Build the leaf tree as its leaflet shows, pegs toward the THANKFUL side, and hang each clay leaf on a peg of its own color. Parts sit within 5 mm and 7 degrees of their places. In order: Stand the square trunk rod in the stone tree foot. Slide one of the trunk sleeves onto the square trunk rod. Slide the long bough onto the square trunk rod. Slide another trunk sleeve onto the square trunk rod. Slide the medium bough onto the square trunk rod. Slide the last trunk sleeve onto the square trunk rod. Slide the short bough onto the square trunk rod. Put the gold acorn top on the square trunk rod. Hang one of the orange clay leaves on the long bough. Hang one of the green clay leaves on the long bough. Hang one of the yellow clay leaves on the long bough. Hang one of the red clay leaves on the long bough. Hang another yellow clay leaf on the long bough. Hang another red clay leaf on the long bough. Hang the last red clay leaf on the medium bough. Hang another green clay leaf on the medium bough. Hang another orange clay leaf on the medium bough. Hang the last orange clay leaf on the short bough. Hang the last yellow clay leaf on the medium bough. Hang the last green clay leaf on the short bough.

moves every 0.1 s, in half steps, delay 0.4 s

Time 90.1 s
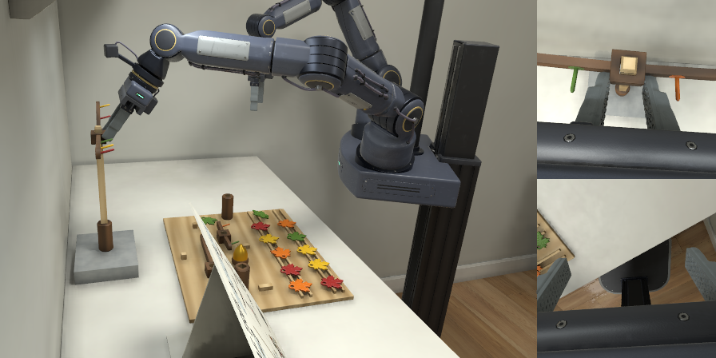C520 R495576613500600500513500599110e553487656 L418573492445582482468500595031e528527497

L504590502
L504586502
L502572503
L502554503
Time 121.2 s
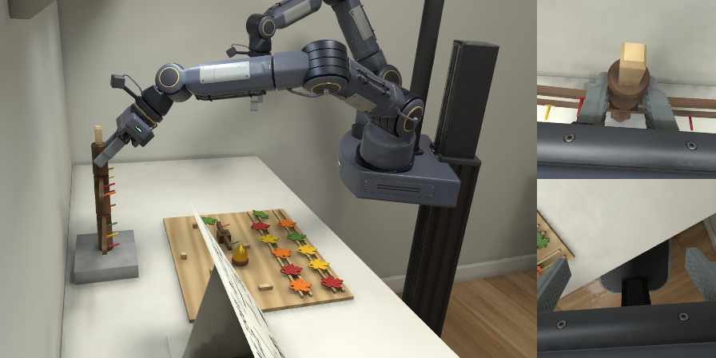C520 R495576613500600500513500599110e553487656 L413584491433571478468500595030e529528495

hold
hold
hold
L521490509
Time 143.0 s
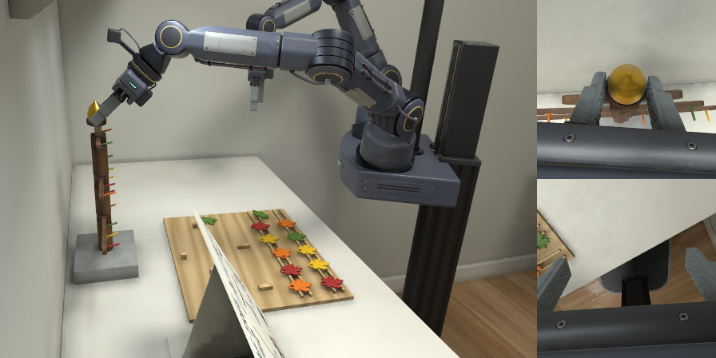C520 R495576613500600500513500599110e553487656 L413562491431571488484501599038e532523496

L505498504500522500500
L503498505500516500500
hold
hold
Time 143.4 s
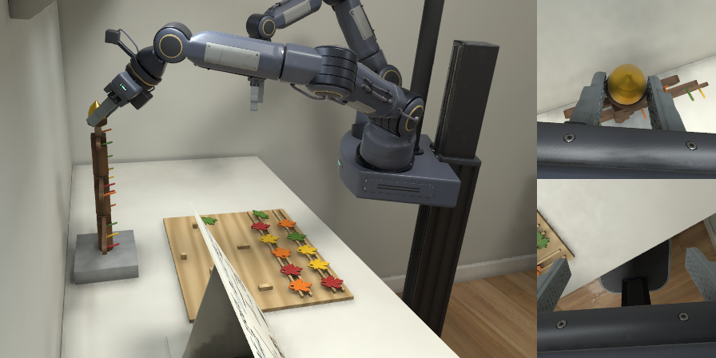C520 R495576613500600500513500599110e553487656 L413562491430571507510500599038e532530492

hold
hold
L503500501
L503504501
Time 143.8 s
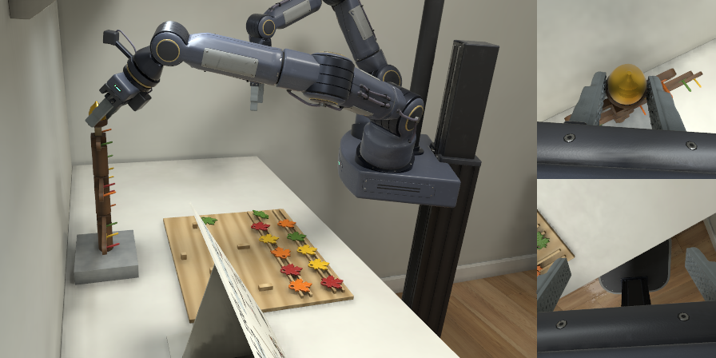C520 R495576613500600500513500599110e553487656 L413562492431571514520500598038e531533491

L503506501
L504506502
L504510502
L503498501
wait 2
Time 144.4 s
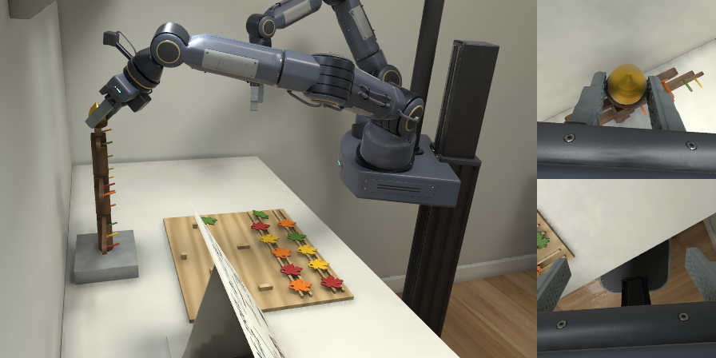C520 R495576613500600500513500599110e553487656 L413563492431571514520500598038e531533491

hold
L504498502
hold
L502496503500502500500
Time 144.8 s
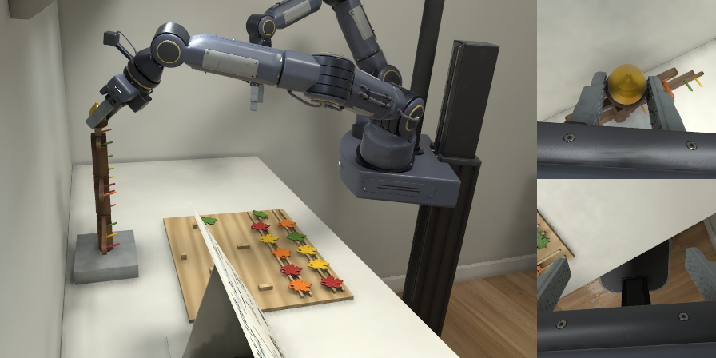C520 R495577613500600500513500599110e553487656 L413563491431571514520500598038e531533491

L502492503500508500500
L502492503498514501500
L504494502498518501500
L503496505500520500500
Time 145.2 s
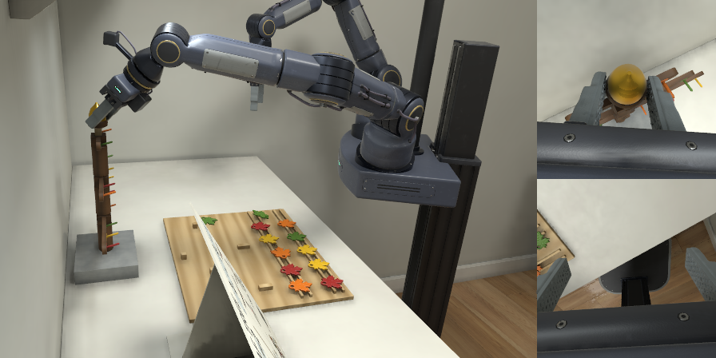C520 R495576613500600500513500599110e553487656 L413563492431571514520500598038e531533491

L503498505500516500500
L502498503500510500500
hold
hold
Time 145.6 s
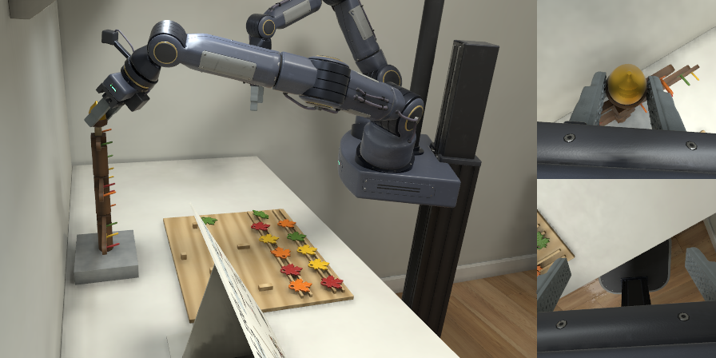C520 R495576613500600500513500599110e553487656 L413562492433571521531501595038e529535492

hold
L504498502
L504502502
L503506501
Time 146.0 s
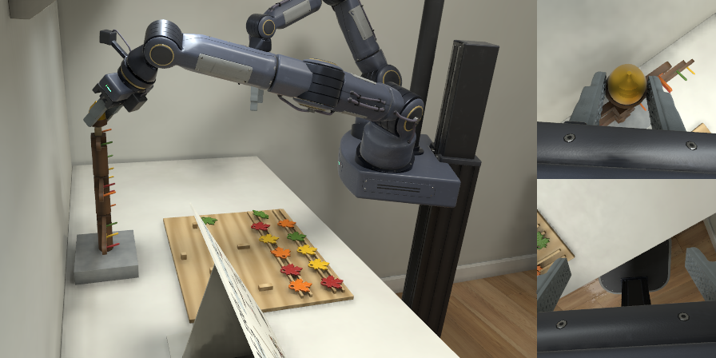C520 R495576613500600500513500599110e553487656 L413562492435571525537501593038e527537494

L503508501
L504498502
hold
L501498502
hold
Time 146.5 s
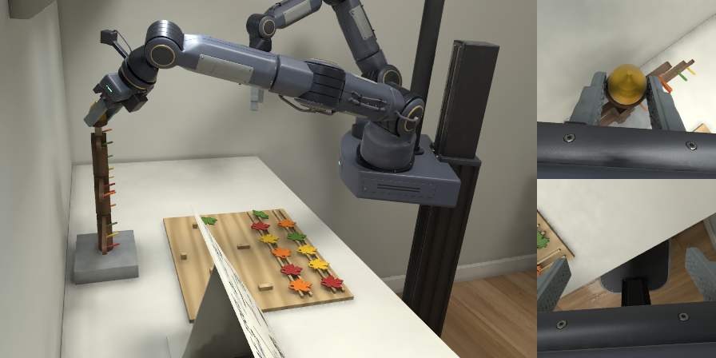C520 R495576613500600500513500599110e553487656 L413562492434571525537501593038e527537494

hold
hold
L503496501500494500500
L503496501500488500500
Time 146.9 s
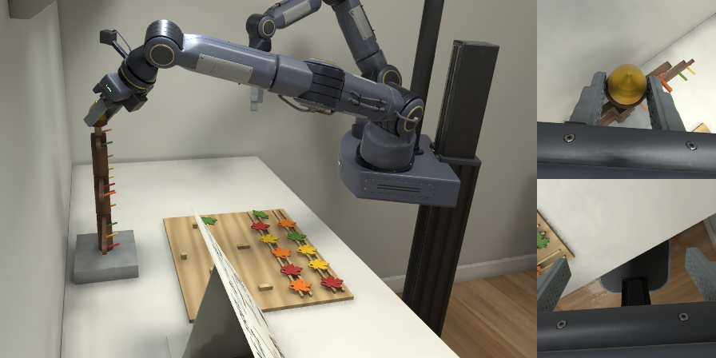C520 R495576613500600500513500599110e553487656 L413562492434571525537501593038e527537494

L504496502498480501500
L504496502499474503500
L503496501501470502500
L503498501500468500500
L503496501500470500500
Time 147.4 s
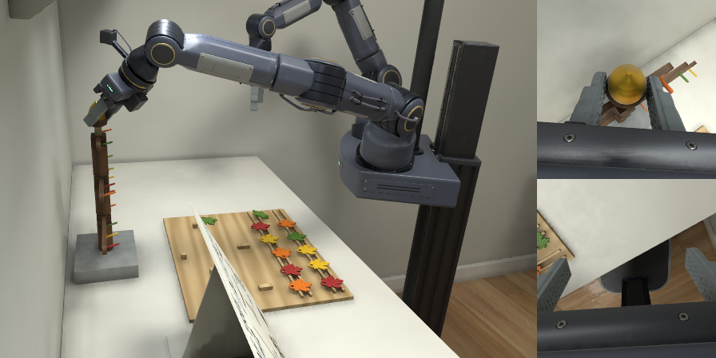C520 R495576613500600500513500599110e553487656 L413562492434571522532501595038e528536493

L503496501500474500500
L503498501500482500500
L504498502500488500500
hold
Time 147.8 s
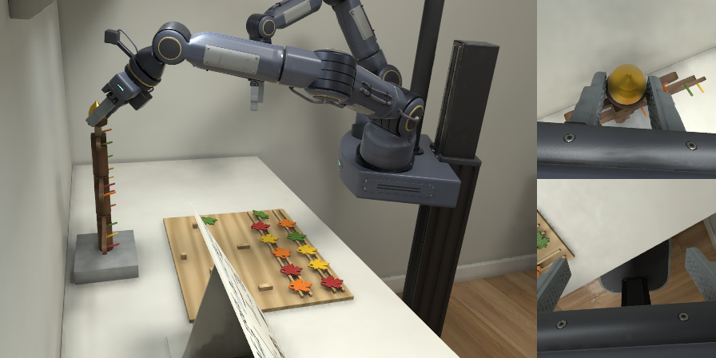C520 R495576613500600500513500599110e553487656 L413562492430571507511501599038e532531491

L502496503500498500500
hold
hold
L504500502
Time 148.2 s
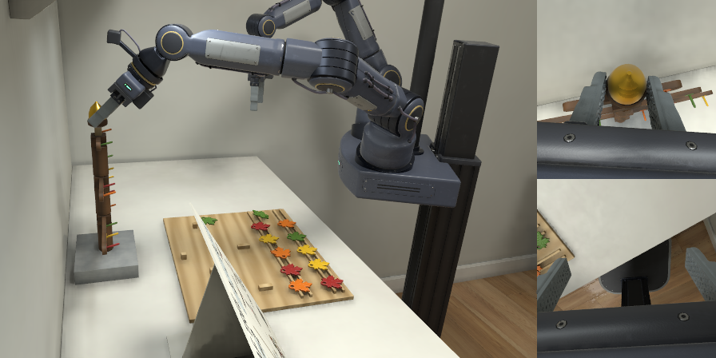C520 R495576613500600500513500599110e553487656 L413562491430571497496501600038e533527493

L504502502
L503504501
L503506501
L504506502
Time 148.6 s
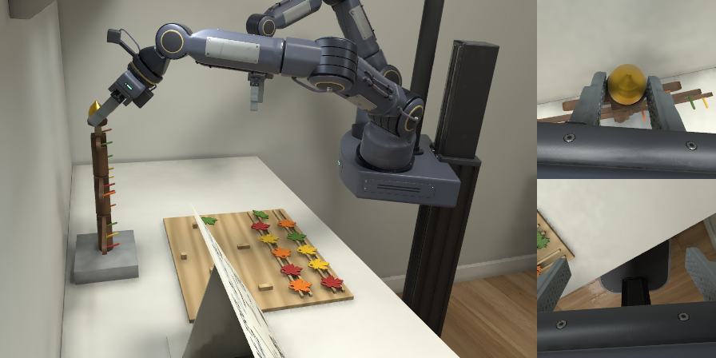C520 R495576613500600500513500599110e553487656 L413562491430571496495501600038e533526493

L504504502
L503504501
hold
hold
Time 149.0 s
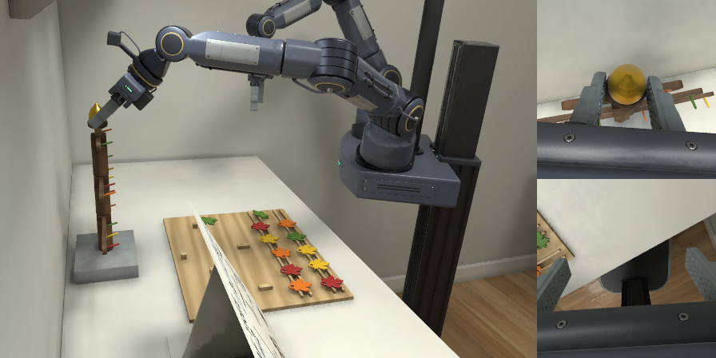C520 R495576613500600500513500599110e553487656 L413564491430571496495501600038e533527493

L502496503
hold
hold
hold
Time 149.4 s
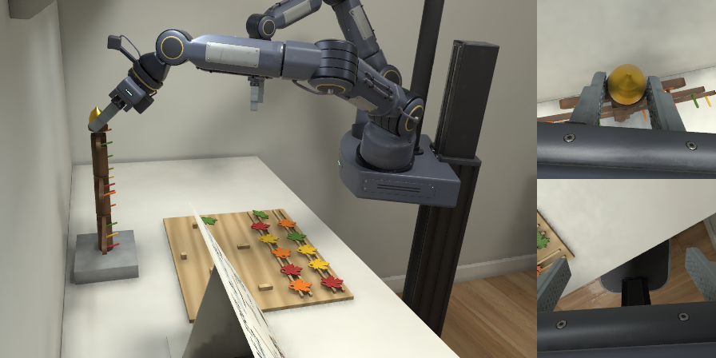C520 R495576613500600500513500599110e553487656 L413565491430571496495501600038e533527492

L503506501
L503514501500500500518
L504510502
hold
hold
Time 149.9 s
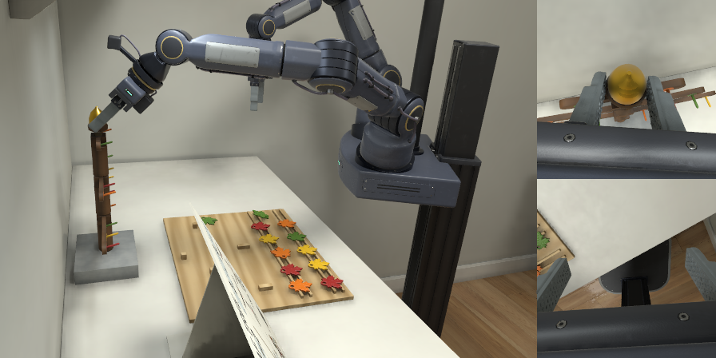C520 R495576613500600500513500599110e553487656 L413565491430571496495501600038e533527493

L503498501
hold
hold
hold
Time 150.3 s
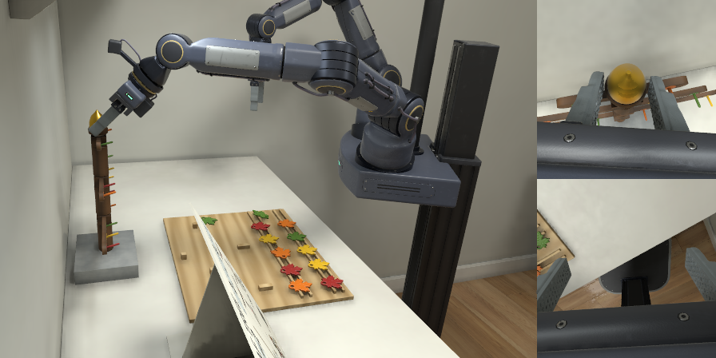C520 R495576613500600500513500599110e553487656 L413567491430571496495501600049e533528492

L523490503
L546482503
L574476508497502499500
L591480517498504497507
L594506531495512491500
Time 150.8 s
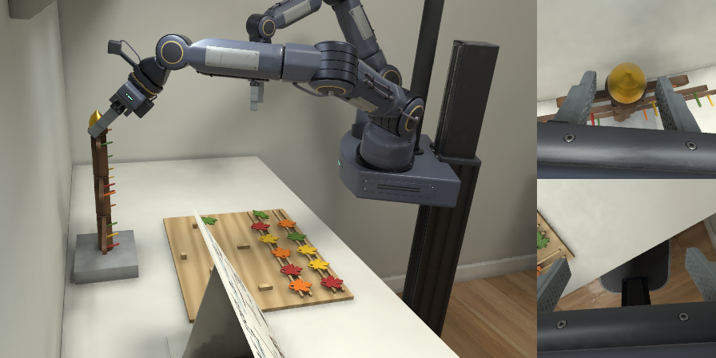C520 R495576613500600500513500599110e553487656 L413567491430571496495501600056e533528492

L592534544491522484500
L587552551489528481500
L583560556486528480500
L579562556486528480500
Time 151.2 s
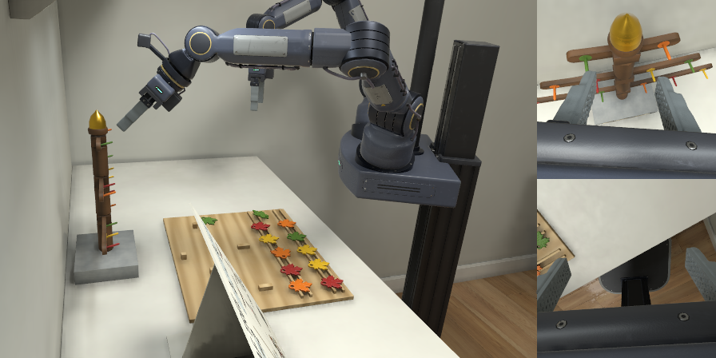C520 R495576613500600500513500599110e553487656 L430564494431572496497503600056e546518488

L579562556487530478500
L580562555487530478500
L578560554487530478500
L578560552485530479500
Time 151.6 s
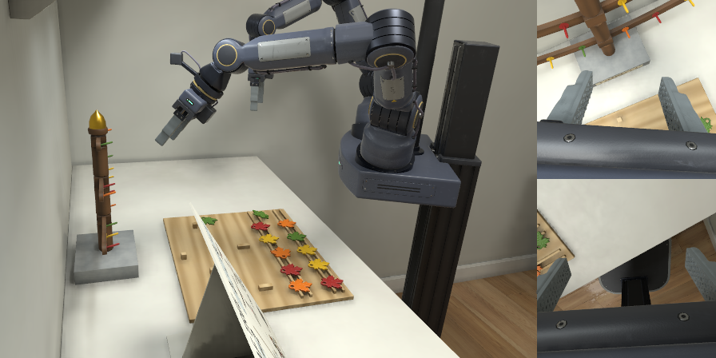C520 R495576613500600500513500599110e553487656 L448576504441581501518511598063e557513486

L577556550486528480500
L579556549488528479500
L577554545488528479500
L576554544486530480500e481512499
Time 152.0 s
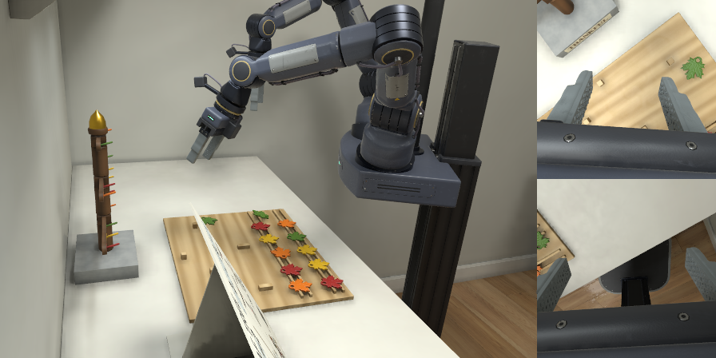C520 R495576613500600500513500599110e553487656 L465589516456590504541516590063e560511487

L575552542486530480500
L574550540487528478500
L575548537485528479500
L574546536486528480500
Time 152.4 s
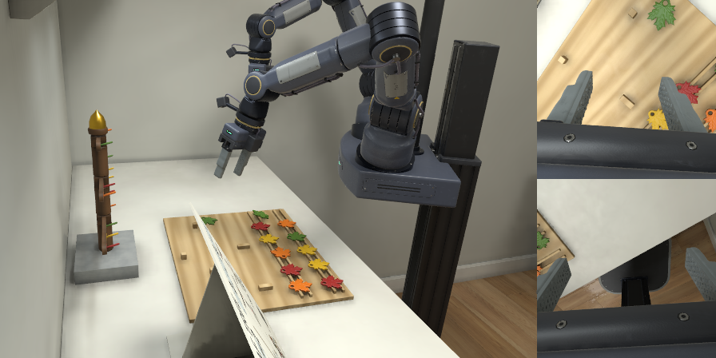C520 R495576613500600500513500599110e553487656 L482602526470595503562517577063e559510488

L573544534486528480500
L573544534487528478500e450532506
L569544532488528479500e445540509
L566546531487526482500e439542515
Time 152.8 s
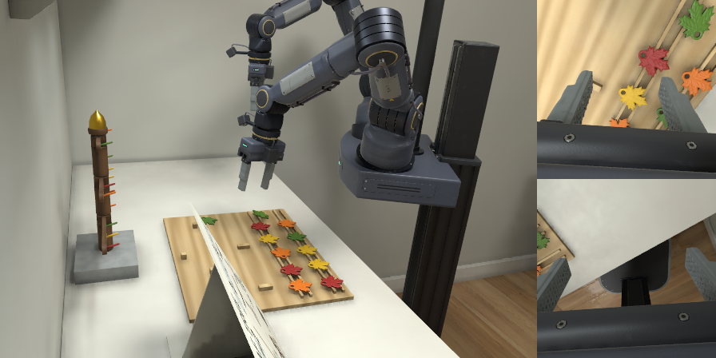C520 R495576613500600500513500599110e553487656 L498614534485599497579514559063e553512489

L560546528488524484500e438546520
L541544518491516489500e451544515
L520536507497506495500e470538508
L508520502
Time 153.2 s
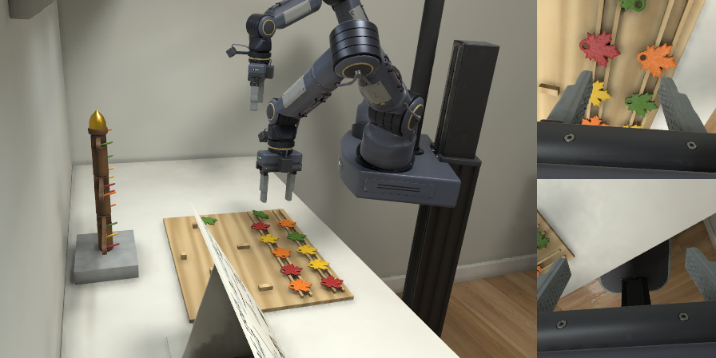C520 R495576613500600500513500599110e553487656 L513624541499599489592505540063e542518490

L501506502500500500500
L501500502
hold
L503500501
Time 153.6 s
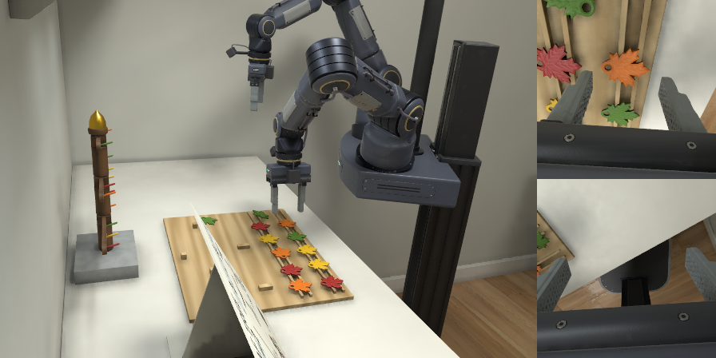C520 R495576613500600500513500599110e553487656 L520633544505599484595500530063e532527493

L502514499
L501528495
L501534495
L504530495
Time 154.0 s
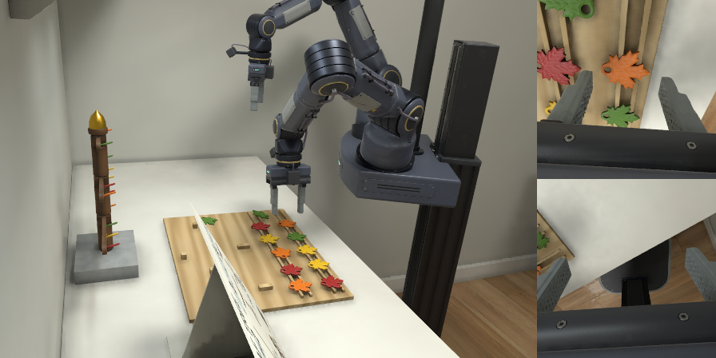C520 R495576613500600500513500599110e553487656 L520633544505598483595500530063e531528493

L503516498
hold
hold
L501498502500502500486
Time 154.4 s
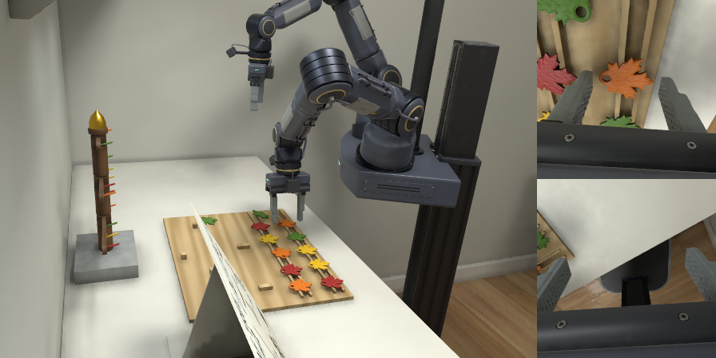C520 R495576613500600500513500599110e553487656 L520640543505599484595500531063e530532493

hold
L501498502500500500500
hold
hold
hold
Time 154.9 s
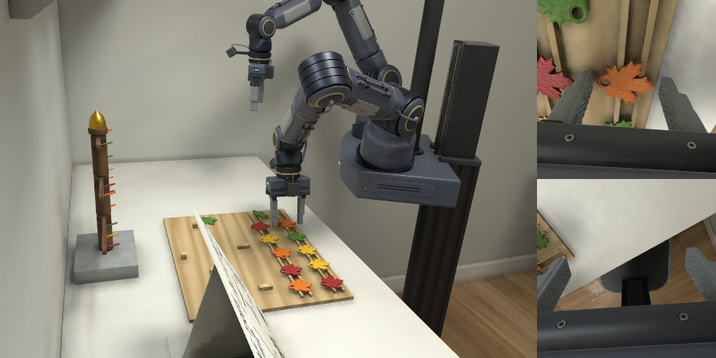C520 R495576613500600500513500599110e553487656 L520641543505599484595500530063e529534493

hold
L503500501500500500494
hold
hold
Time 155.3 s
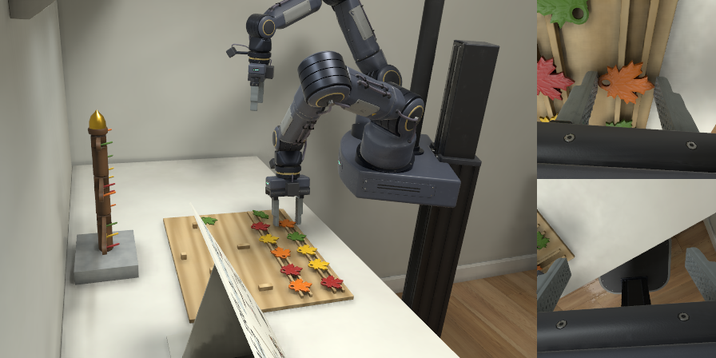C520 R495576613500600500513500599110e553487656 L520641543505599484595500530053e529534493

L498480501499500503500e508488498
L492464498499500505500e515472498
L467464491495500515500e513468502
L440474484491500524500e504478507
L426482480490500531500e500486507
L421486479490500534500e495496507
L421488479488500535500e491502505
